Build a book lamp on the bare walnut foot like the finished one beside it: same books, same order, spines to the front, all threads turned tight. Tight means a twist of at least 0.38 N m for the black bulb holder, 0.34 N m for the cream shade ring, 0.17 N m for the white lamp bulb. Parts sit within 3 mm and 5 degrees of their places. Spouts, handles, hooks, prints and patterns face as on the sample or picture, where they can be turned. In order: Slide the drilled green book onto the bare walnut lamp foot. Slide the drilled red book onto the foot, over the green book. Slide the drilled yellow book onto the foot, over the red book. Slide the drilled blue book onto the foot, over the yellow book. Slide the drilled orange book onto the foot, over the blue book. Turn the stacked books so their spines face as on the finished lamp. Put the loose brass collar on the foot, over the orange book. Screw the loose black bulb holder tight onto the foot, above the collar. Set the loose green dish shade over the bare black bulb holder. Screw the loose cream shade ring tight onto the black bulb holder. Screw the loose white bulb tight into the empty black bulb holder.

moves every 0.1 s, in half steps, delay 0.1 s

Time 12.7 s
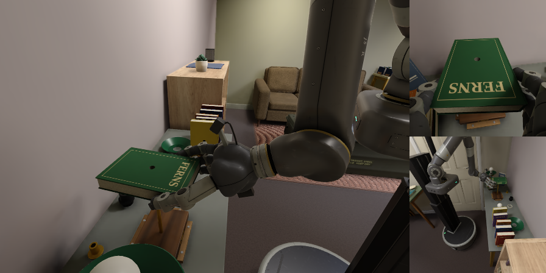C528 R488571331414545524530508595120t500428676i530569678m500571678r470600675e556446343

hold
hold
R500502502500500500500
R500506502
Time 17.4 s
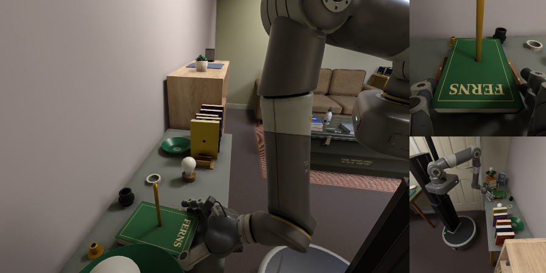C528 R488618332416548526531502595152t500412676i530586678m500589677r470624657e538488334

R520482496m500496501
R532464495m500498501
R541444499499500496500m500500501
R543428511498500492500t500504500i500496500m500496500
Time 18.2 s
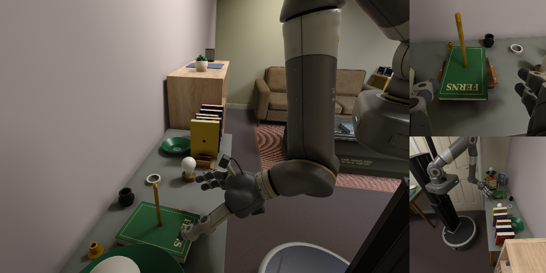C528 R500596341424561521529502596141t500416676i530581678m500581678r470624657e545461345

R504440585493494469500t500501501i500498501m500498501r500499500
R504440585493492469500t500507502i500494501m500494501r500496504
R505442587493492469500t500497498i500504499m500503499r500503497
R505444591496488470500
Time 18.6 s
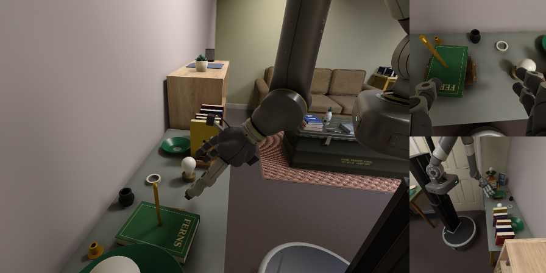C528 R501584359439578515524501597132t500421678i530576679m500576679r470622659e562437365

R506446593500484471500r500502498
R508448603504478471500m500502499r500505496
R509448609506472472500
R512452614509468476500r500503497
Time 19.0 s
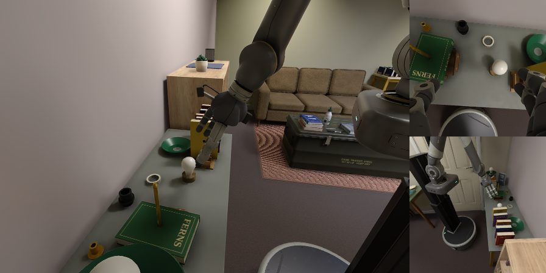C528 R504572380456589508510496599139t500418676i530580679m500580678r470623658e579424371

R515458615511464477500
R516466619514458481500
R516474621515454482500
R518480621513454485500
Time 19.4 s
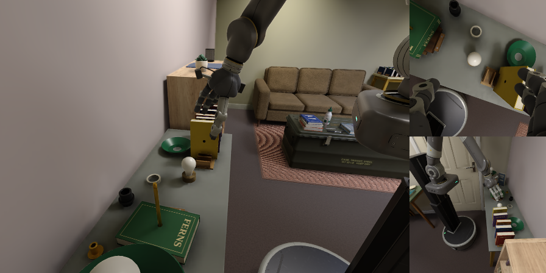C528 R507564406468595505478488597140t500417676i530581679m500580678r470625657e586421376

R516484619510454488500
R514490622508454490500
R512496622506456490500
R510500621502458491500
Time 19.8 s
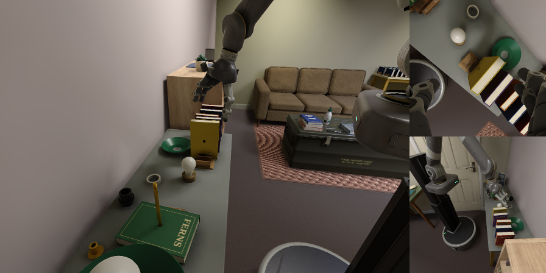C528 R511561433476597502444485582140t500417676i530581679m500580678r470625657e587424390

R508504621498460490500
R506508623496460491500
R504512624496462493500
R504512620494464493500
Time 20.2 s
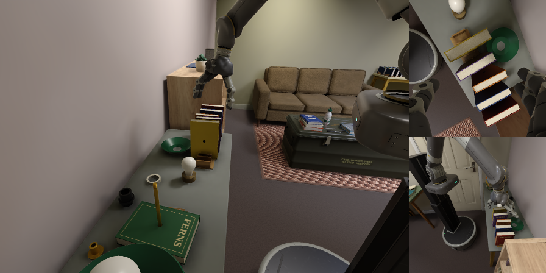C528 R513562460484598493420491560140t500417676i530581679m500580678r470625657e585434409

R504512614494464493500
R503516606496466493500
R503520598497470495500
R501524582497476497500
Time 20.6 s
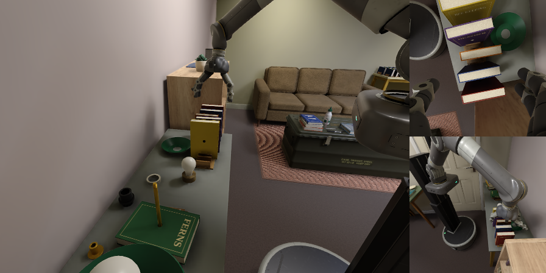C528 R514565484493599485407499536140t500417676i530581679m500580678r470625657e580453426

R501528563499482496500
R500526539500488498500
R498520517
R499510504
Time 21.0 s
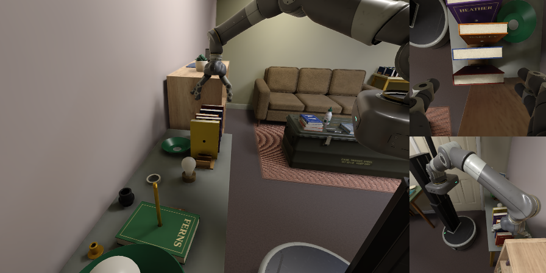C528 R515571496497598482403502524140t500417676i530581679m500580678r470625657e577471436

R500502500502500500500
R500500500
hold
hold
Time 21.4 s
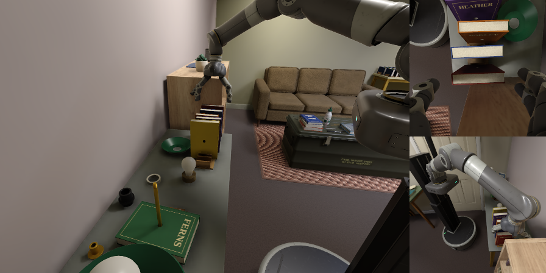C528 R515572497498599483403502524140t500417676i530581679m500580678r470625657e576473436

R500506500
R500516500
R500528502500498500500
R498536502t500502500i500498500m500498500
R498544502t500504501m500497501r500499501
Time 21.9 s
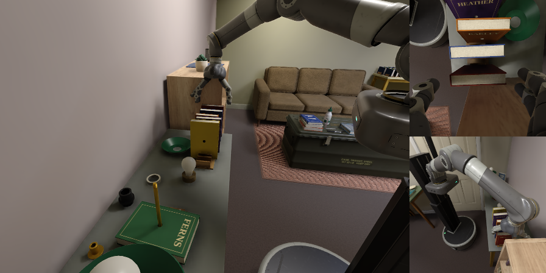C528 R515576497498599483403502524140t500417676i530581679m500580678r470625657e576475437

R500548500t500502500m500499500r500501500
R500548500t500504501i500498500m500497501r500499501
R500546500t500499500i500501500m500501500r500499500
R500542500t500499500i500501500m500501500r500499500
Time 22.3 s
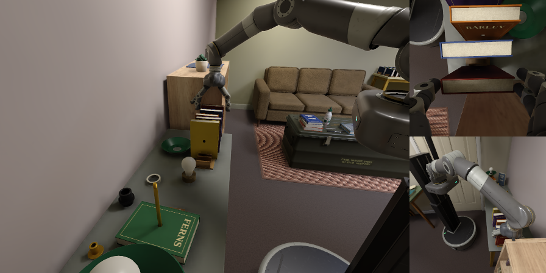C528 R515586497498599483403502524135t500420676i530578679m500578678r470625657e575481438

R500534500r500504497
R500524500r500505496
R500514500
R500506500
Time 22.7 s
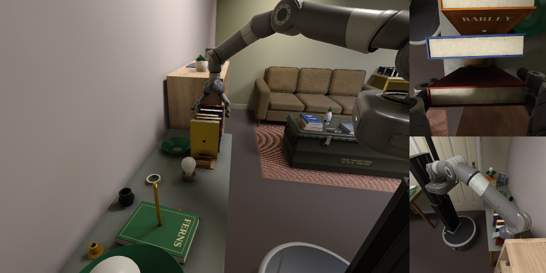C528 R515594497498599483403502524136t500419676i530579679m500579679r470624658e574486439

hold
hold
Rt500504500i500497500m500497500
Rt500512500i500489500m500489500
hold
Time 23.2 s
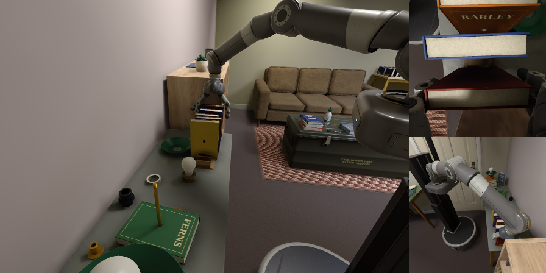C528 R515594497498599483403502524135t500420676i530578679m500578679r470625657e574486439

Ri500490499m500490499
Rt500505500i500490500m500496500
Rt500492500i500489500m500502500
Rt500500501i500497501m500495501r500499501
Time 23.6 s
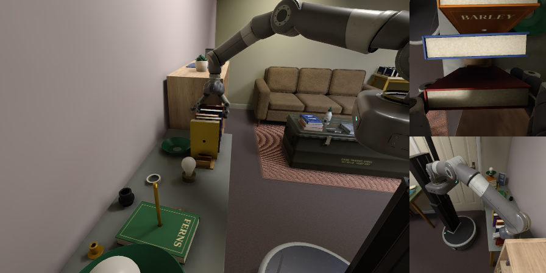C528 R515594497498599483403502524116t500429676i530566678m500569678r470625657e574486439

Rt500516502i500489501m500485501r500496504
Rt500532501i500481500m500475500r500493506
Rt500533500i500477500m500474500r500492507
Rt500534499i500473499m500470499r500492506
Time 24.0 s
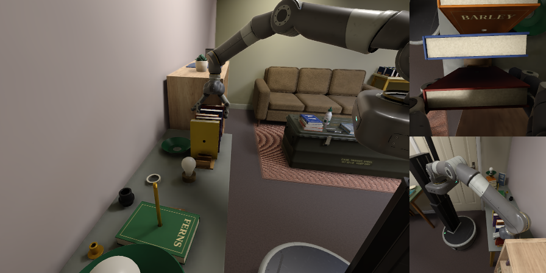C528 R515594497498599483403502524113t500430677i530564679m500567678r470621660e574486439

Rr500492506
Rr500492506
Rr500492505
hold
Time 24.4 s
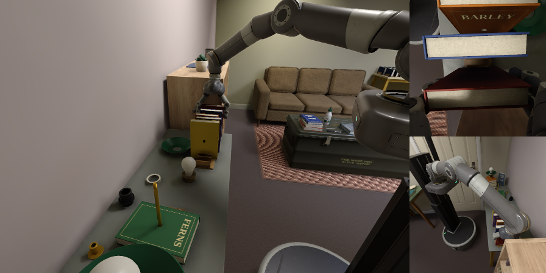C528 R515594497498599483403502524112t500431677i530564678m500567678r470612667e574486439

R500498500
R500486500t500532499r500495503
R500468500r500494503
R500438500
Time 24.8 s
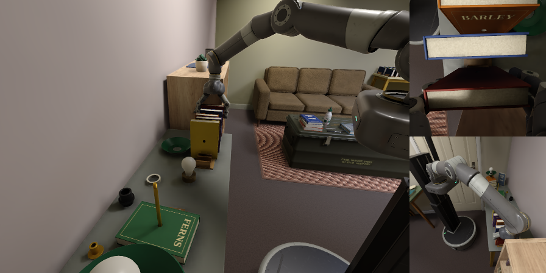C528 R515594497498599483403502524112t500431677i530564679m500567678r470605672e574485439

R500412498
R500390498498500500500i500472499m500473499r500496502
R500378500
R502376500
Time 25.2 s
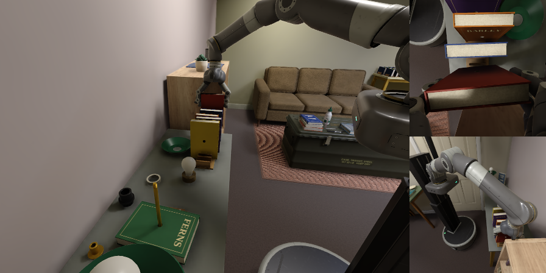C528 R514576497497599483403501524109t500432677i530564679m500564678r470599675e576475437

R499378496500498500500
R495390485503494503500
R489404470506490507500
R482426447509484512500
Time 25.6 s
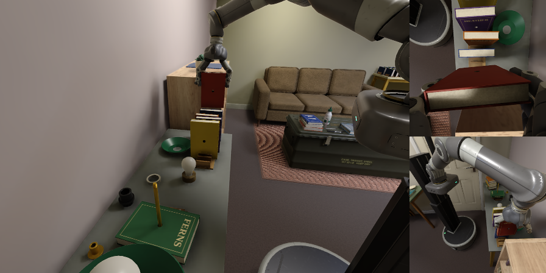C528 R514550496496599484402500522109t500432677i530564679m500564678r470596676e578462432

R478444427512480518500
R473464414517476521500
R469476406517474523500
R468482399520472524500
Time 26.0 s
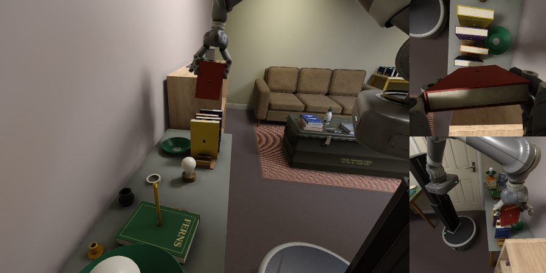C528 R509537481485599493401485506109t500432677i530564679m500564678r470596676e586441419

R466484391522470528500
R464486383523470530500
R466488382525472529500
R467490384525476531500
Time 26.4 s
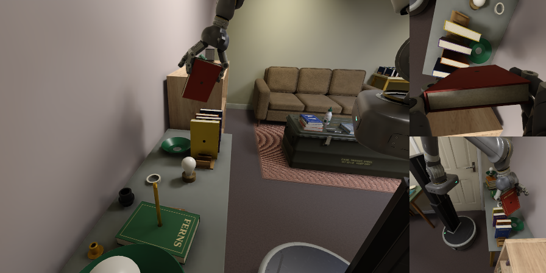C528 R500534457465594504408466480109t500432677i530564679m500564678r470596676e597425404

R467492384525480531500
R469494384525484531500
R469496384526488533500
R470498388526490533500
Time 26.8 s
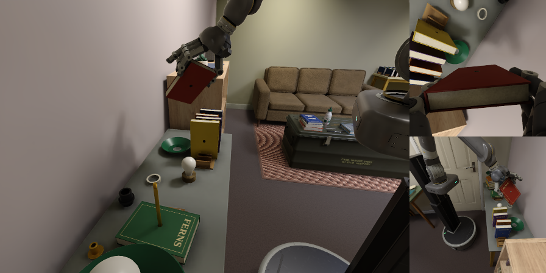C528 R492532431443581515422452458109t500432677i530564679m500564678r470596676e605417390

R470500392525492531500
R471502396525494529500
R476506399524494527500
R480512400526492525500
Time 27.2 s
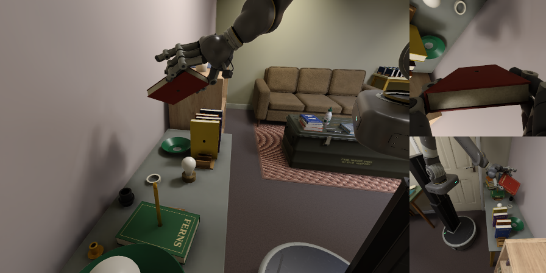C528 R486532407425561525438445444109t500432677i530564679m500564678r470596676e602415381

R483518401527492523500e427528502
R484524399527490523500e413540503
R488532398529490520500e400552493
R494538395532488516500e389564481
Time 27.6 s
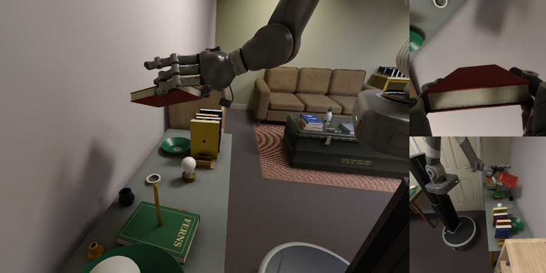C528 R482536385414541530451448430109t500432677i530564679m500564678r470596676e587421380

R497546392534488513500e386572467
R501554393533488509500
R506560396534486507500
R509562398534486505500
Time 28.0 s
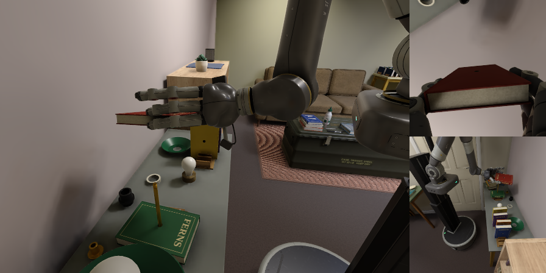C528 R481546361408526530462463415109t500432677i530564679m500564678r470596676e563436372

R508562404531488503500
R508562416529490504500e442588429
R506556435523492503500e455578444
R505548458515494501500
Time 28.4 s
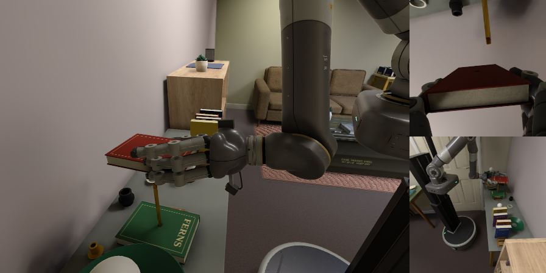C528 R483560340405517527471485406109t500432677i530564679m500564678r470596676e547456356

R504532479506496501500
R502520491502498502500
hold
R500502502
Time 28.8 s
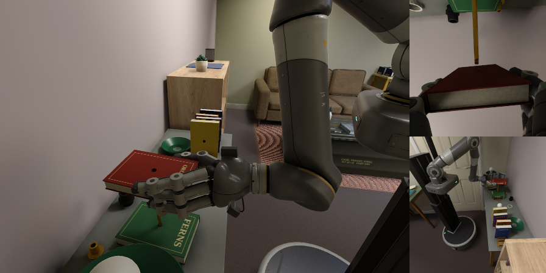C528 R483569334404514525474492404109t500432677i530564679m500564678r470596676e542466349

hold
R500498502
hold
hold
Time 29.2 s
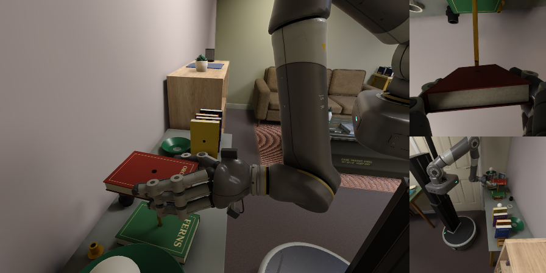C528 R483569334404514525474492404109t500432677i530564679m500564678r470596676e542466349

R500500502498500500500
R498504502494500501500
R498508502492500502500
R498510502494500501500
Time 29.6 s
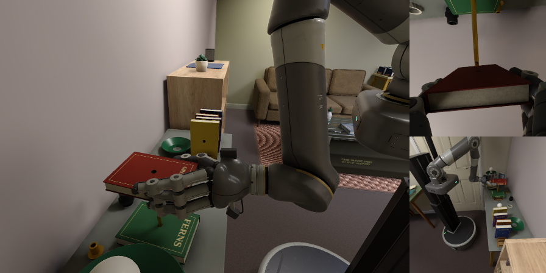C528 R483570334404515525474489404109t500432677i530564679m500564678r470596676e542466350

R498512502496500501500
R498512502
R500510500
R502508498
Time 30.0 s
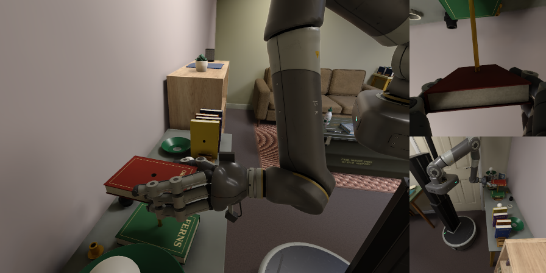C528 R482573335404515524474486405109t500432677i530564679m500564678r470596676e541469350

R502506500
hold
hold
R500500500
R500508500
